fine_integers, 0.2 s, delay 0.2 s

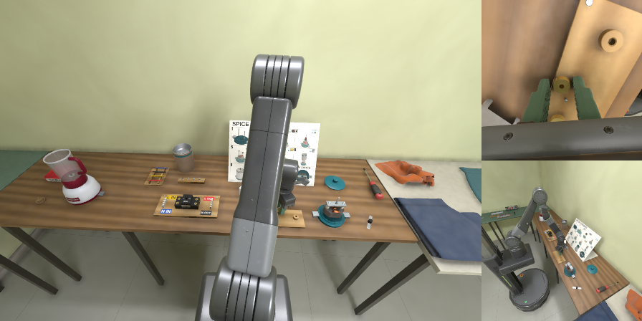R 450 -144 26, 0 0 -100, -93 -38 0, 27. Base. Camera -83 2 738, 76 3 -64, 4 -100 0
44966,-14446,2630,26066,-17488,18,2692,0,0,0

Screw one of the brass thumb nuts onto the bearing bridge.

44966,-14414,3028,26054,-17509,19,1393,2,2,0
